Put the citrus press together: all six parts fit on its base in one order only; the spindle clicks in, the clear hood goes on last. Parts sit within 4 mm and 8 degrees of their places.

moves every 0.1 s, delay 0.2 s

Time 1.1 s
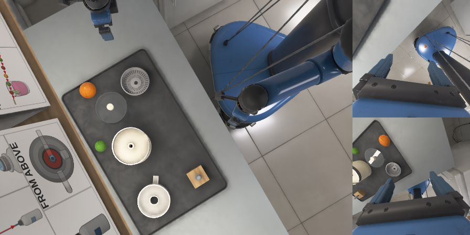C585 R448770345498600498482502598094e516737381 L555817288497600499539502592094e628772322

hold
B500500503
B501501510
B501503520
R500500499 B502504531
B502505541
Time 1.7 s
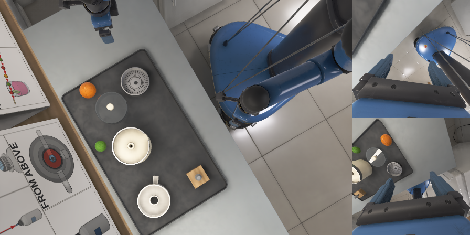C585 R449770342498600497480502598094e516737380 L557817286497600499537502593094e628772322

B503507549
B503508556
B503508564
B503509570
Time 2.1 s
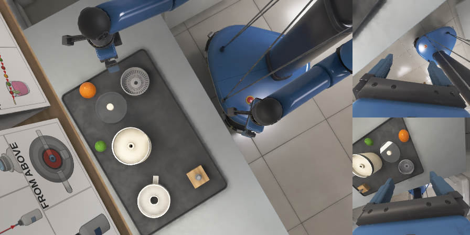C585 R453770317499600497467502594094e515737366 L567817277498600498525502597094e633772322

B504509574
B504510576
B504510578
B504510578
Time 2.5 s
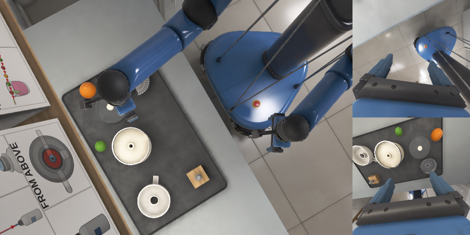C585 R466770279499600497447502585094e516737341 L587817265498600498503502600094e641772323

B504510577
B504510574
B504509570
B503508565
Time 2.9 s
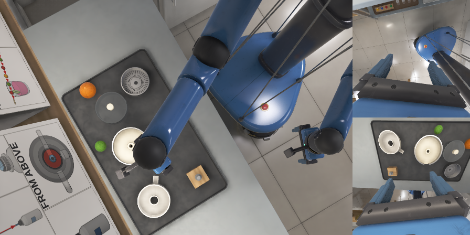C585 R490770242500600497429502570094e524737314 L611818257498600498479502598094e649772327

B503508558
B503507551
B502505542
B501504533
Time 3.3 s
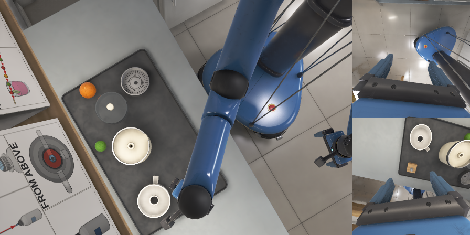C585 R516770217500600497417502555094e535737294 L631818255499600497461502592094e655772331

B501503523
B501501513
hold
hold
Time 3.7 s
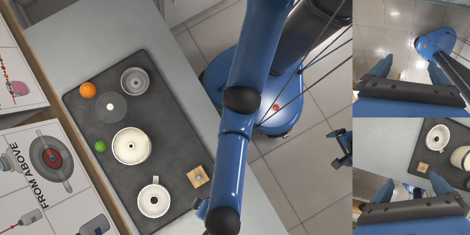C585 R530770208501600497412502547094e543737284 L641818256499600497453502588094e658772334

hold
hold
hold
R501500500
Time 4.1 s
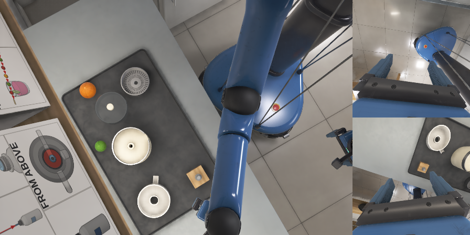C585 R529770208501600497412502547094e543737283 L640817256499600497452502588094e658772334

R500504500e500505500 L500504500e500505500
R500512500e500512500 L500512500e500512500
R499519500e500518500 L500519500e500518500
R500521500e500521500 L500521500e500520501
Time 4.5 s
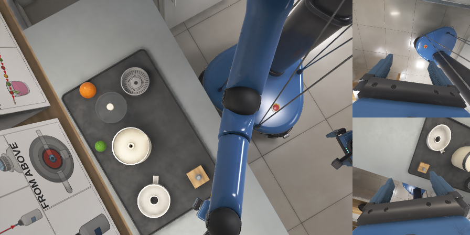C585 R530772208501600497412502547094e543738284 L641819256499600497452502588094e658773334

R500520500e500521500 L500520500e500521500
R500514500e500516499 L500514500e500517500
hold
hold
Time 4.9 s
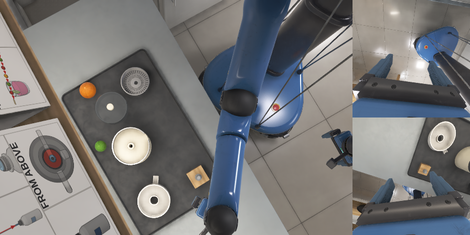C585 R529781208501600497412502547094e543747284 L641828256499600497452502588094e658781334

L500500501
hold
hold
R492507500496501503460
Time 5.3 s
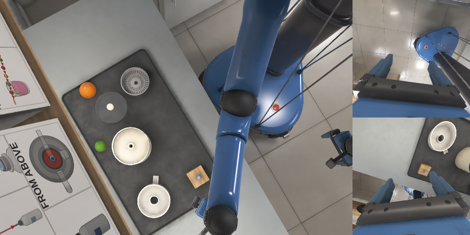C585 R529781208501600497412502547094e543748283 L641829256499600497452502588094e658783334

R482515501492501505460
R473521502489502507460
R467525502487502509500
R464528502485502510467
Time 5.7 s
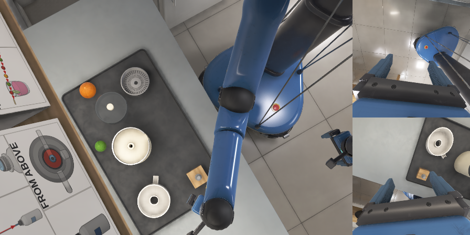C585 R524786207496599489412502548090e543752287 L641829256499600497452502588094e658783334

R464529502485502511500
R464530501485503511500
R464531501484503510500
R465531502484502510500
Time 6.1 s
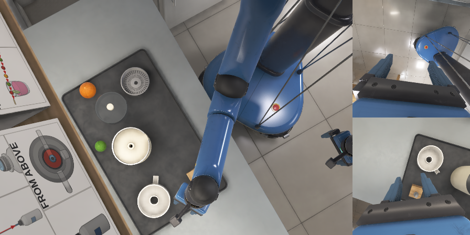C585 R508798208481593468414500551050e541765299 L641829256499600497452502588094e658783334

R465531503485502510500
R469528502487502509500
R475524502489502508500
R483517501492502506500
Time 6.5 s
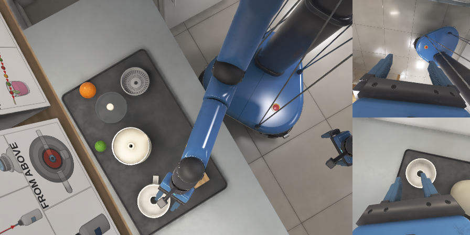C585 R493812208467580449416500554050e540774311 L641829256499600497452502588094e658783334

R490510501495501503500
R495505500497500502500
R497503500
hold
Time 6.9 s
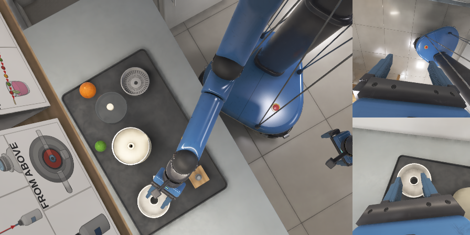C585 R486818209461572442417500556050e540776316 L641829256499600497452502588094e658783334

hold
R500500500
hold
R500501500
R498509497
R496518495
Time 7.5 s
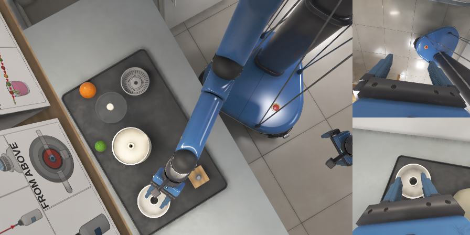C585 R485819209461571442417500556050e540776316 L641829256499600497452502588094e658783334

R495522494499501500500
R495523494
R496521494
R497517495
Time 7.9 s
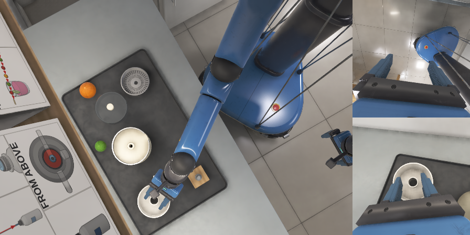C585 R484826207460571441417500556050e539775314 L641829256499600497452502588094e658783334

R498513497
R498509498
R499505499
hold
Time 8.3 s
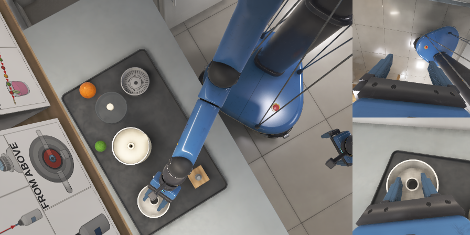C585 R482834204460571441417500556050e537772310 L641829256499600497452502588094e658783334

hold
R500500500500500500472
hold
hold
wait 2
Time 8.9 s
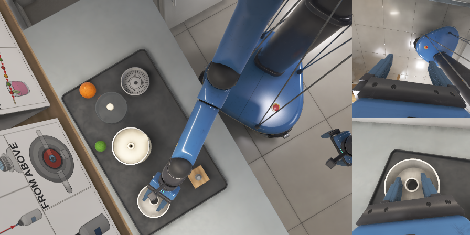C585 R482835204460571441417500556050e536771308 L641829256499600497452502588094e658783334

hold
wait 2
R500498500
R500488500
R500478500
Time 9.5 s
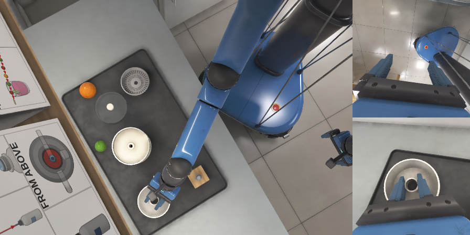C585 R482835204460570441417500556032e536771309 L641829256499600497452502588094e658783334

R500476500
R500480500
R501489501
hold
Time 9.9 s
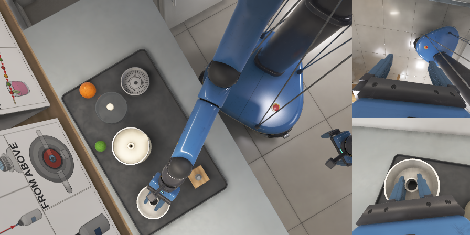C585 R482828204460571441417500556032e537772310 L641829256499600497452502588094e658783334

R500500500
hold
hold
R500499500
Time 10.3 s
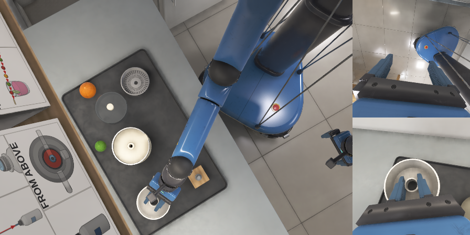C585 R482825204460571441417500556032e537773311 L641829256499600497452502588094e658783334

hold
R500499500
R500499500
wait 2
R498491506500504500500
R495481512500509500500
R492473517500512500500
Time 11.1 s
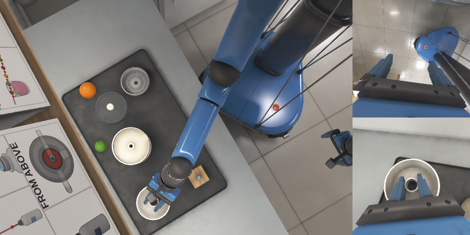C585 R482825204460571441417500556032e537773311 L641829256499600497452502588094e658783334

R490468522500515500500
R489464526500517501500
R488464529500517501500
R488469529501517500500
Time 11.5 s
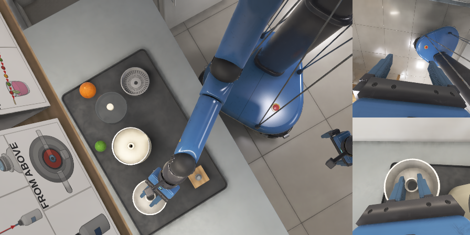C585 R479814211451571449428501570032e539775314 L641829256499600497452502588094e658783334

R488476528501518500500
R489484526500518500500
R490491526500518500500
R489497528500518500500
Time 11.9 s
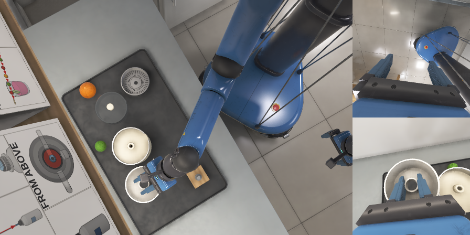C585 R474801223439570463449500586032e540776316 L641829256499600497452502588094e658783334

R488501531500517500500
R487504536501517500500
R486506538501517500500
R487506535500514500500
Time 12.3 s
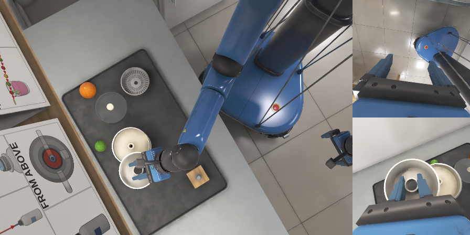C585 R468799235432571480473501596032e540777318 L641829256499600497452502588094e658783334

R490505529500510500500
R493503519500507501500
R496502511500504501500
R499501506
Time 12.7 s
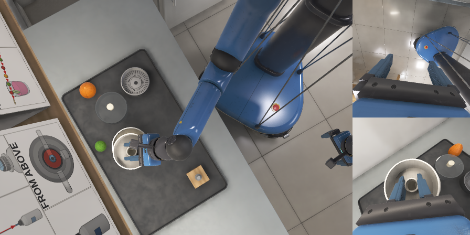C585 R462802250430571495494501600032e539779322 L641829256499600497452502588094e658783334

R499500503500501500500
hold
hold
hold
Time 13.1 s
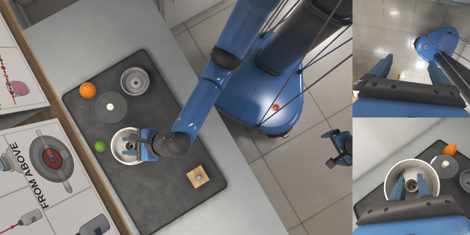C585 R461802254429570498498501600032e540780323 L641829256499600497452502588094e658783334

R500506500
R500512500
R500514501501500500500
R500512501501500500509
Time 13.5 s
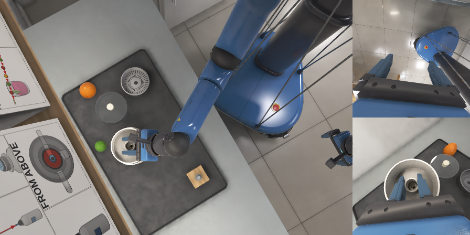C585 R461804254429570498498501600032e539780323 L641829256499600497452502588094e658783334

R501509500
R501508500
hold
R500501500
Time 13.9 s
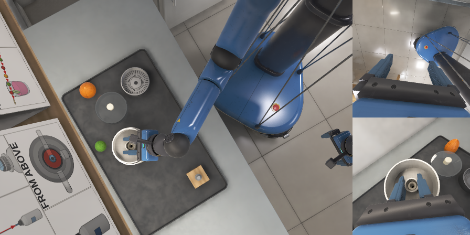C585 R461810254429570499498500600033e540780324 L641829256499600497452502588094e658783334

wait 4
R500500500500500500511
hold
hold
hold
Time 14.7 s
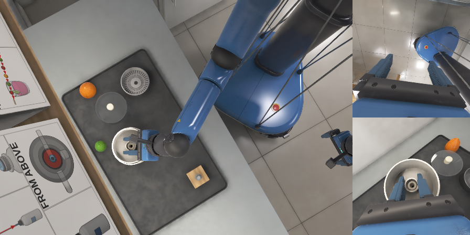C585 R461810254429570499498500600033e540780324 L641829256499600497452502588094e658783334

hold
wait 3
R504487500
R509474500499501499478
R510468503494505499500
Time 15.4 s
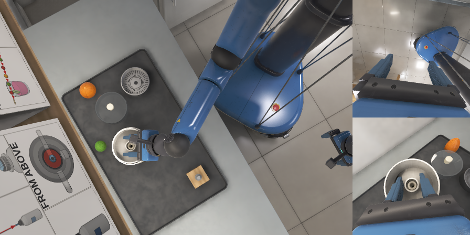C585 R461810254429570499498500600044e540780324 L641829256499600497452502588094e658783334

R508469506488510500500
R504475510481517499500
R500482513474522498500
R498486515472524498500
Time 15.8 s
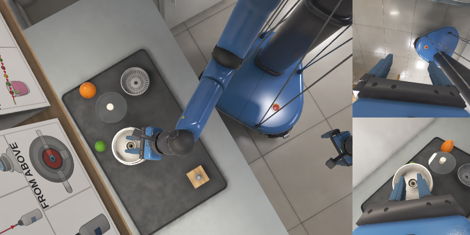C585 R465798255429571497506509599024e541780324 L641829256499600497452502588094e658783334

R498487516471525498500
R498488517471525497500
R498491517472525496500
R497493517472525496500
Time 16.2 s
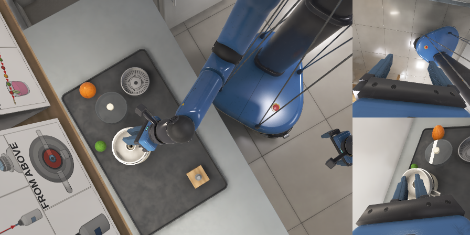C585 R464790261431572492540547579022e541782329 L641829256499600497452502588094e658783334

R498495517471525496500
R498496517471525495500
R498498518472525494500
R498500516472525493500
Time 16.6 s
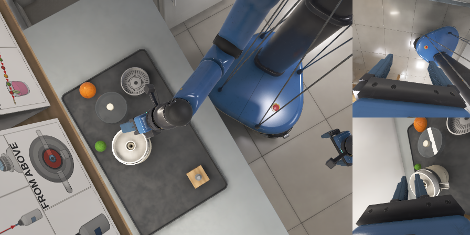C585 R463787269432572487566568532022e542784334 L641829256499600497452502588094e658783334

R498502515472525493500
R498504515472525493500
R499506516472525492500
R499507517473525491500
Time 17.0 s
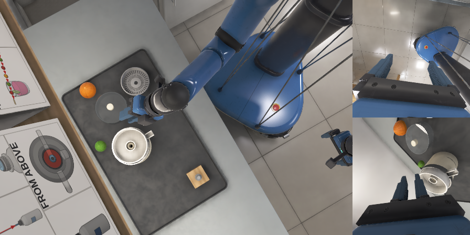C585 R462787276434573481575561475022e544786340 L641829256499600497452502588094e658783334

R498508518473525491500
R498510519473525490500
R498511519473525490500
R498512519473525489500
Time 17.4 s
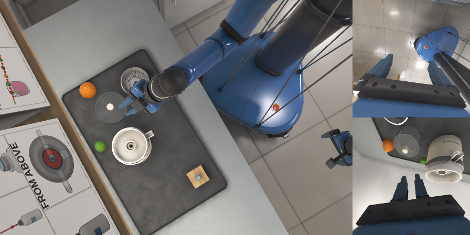C585 R461790283436573475562530428022e547787347 L641829256499600497452502588094e658783334

R498513519473525489500
R498514519474525488500
R498515519474525488500
R498514518474525487500
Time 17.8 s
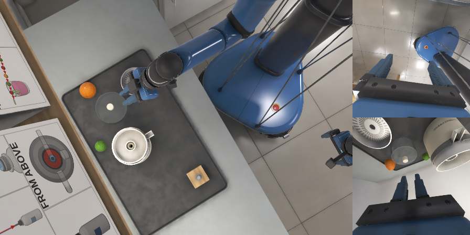C585 R460796292438573469531486406022e553788354 L641829256499600497452502588094e658783334

R499513516475525487500
R499511515475525486500
R499511514475525486500
R498512514476525485500
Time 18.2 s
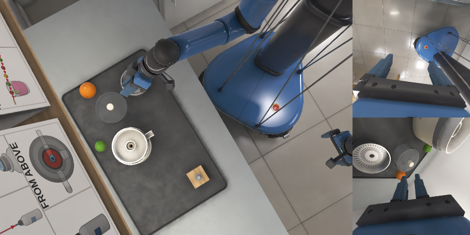C585 R459802300441572464488448415022e558788358 L641829256499600497452502588094e658783334

R498512514476525485500
R499511515476525485500
R499511515476525484500
R499511514477525483500
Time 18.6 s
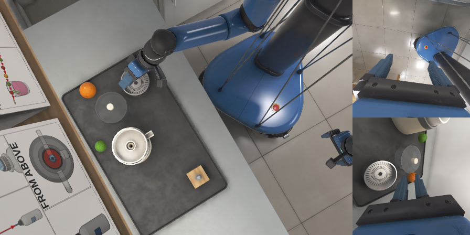C585 R458807306443572459446431452022e562788359 L641829256499600497452502588094e658783334

R499511514477525483500
R499511514477525483500
R498511514477525483500
R498511513477525482500
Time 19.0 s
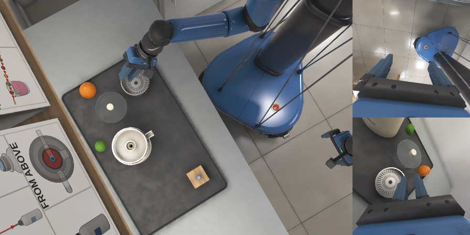C585 R457812312446571455420441502022e564788359 L641829256499600497452502588094e658783334

R499511513478524482500
R499509512481521484500
R499508511484518486500
R499505508489513490500
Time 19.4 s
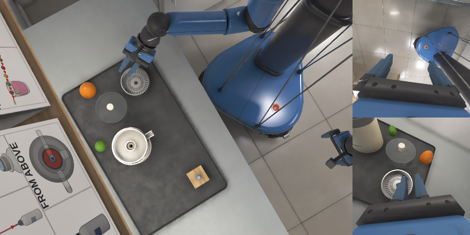C585 R456817318448570451417474550022e565788359 L641829256499600497452502588094e658783334

R500503504493508494500
R500502502496504496500
R500501501498502498500
R500500501
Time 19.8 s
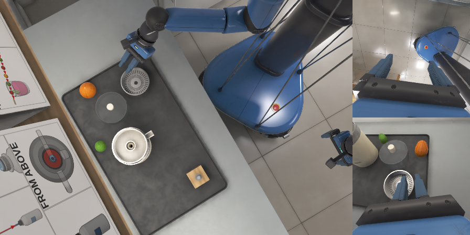C585 R456820322449569449427498569022e565788358 L641829256499600497452502588094e658783334

hold
hold
R498508498
R495517496
